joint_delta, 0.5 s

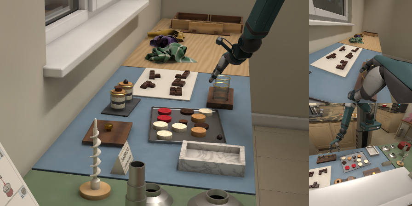R joints 70 47 102 -18 47, 318 -598 911, 52 -15 -84, -26 -96 0, 42, tips 15 7 125, 15 85 126, 6 44 74. Torso joints 681. Camera 643 1232 1439, -6 -94 -33, -100 5 4

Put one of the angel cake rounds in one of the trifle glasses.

R378459606432511498t500500500i500499500m500500501
